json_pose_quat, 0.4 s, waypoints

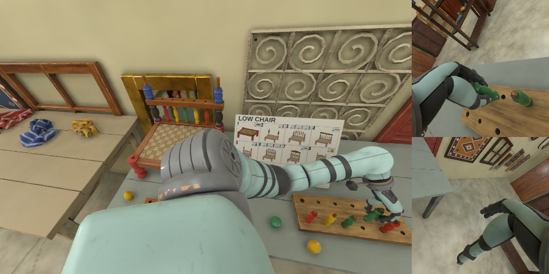R 535 -212 398, -1 0 -100, 100 0 -1, 81, tips 13 -10 103, 18 89 104, 3 90 105. L 567 222 123, 0 0 -100, -51 86 0, 13, tips 13 -27 104, 20 -53 105, 5 -52 106. Base. Head 81 43. Camera 45 82 711, 6 72 -69, 99 -15 -7
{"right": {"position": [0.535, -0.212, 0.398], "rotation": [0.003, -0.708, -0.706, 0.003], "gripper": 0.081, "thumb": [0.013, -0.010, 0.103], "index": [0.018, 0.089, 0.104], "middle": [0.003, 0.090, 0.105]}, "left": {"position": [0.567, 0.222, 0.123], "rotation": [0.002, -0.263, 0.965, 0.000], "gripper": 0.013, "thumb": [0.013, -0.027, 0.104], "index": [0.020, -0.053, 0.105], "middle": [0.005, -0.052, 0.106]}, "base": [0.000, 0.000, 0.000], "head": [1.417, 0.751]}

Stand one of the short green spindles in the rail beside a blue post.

{"right": {"position": [0.534, -0.212, 0.398]}, "left": {"position": [0.517, 0.283, 0.181], "rotation": [-0.002, -0.359, 0.933, -0.002], "gripper": 0.000, "thumb": [0.014, -0.040, 0.100], "index": [0.019, -0.047, 0.103], "middle": [0.005, -0.045, 0.103]}}
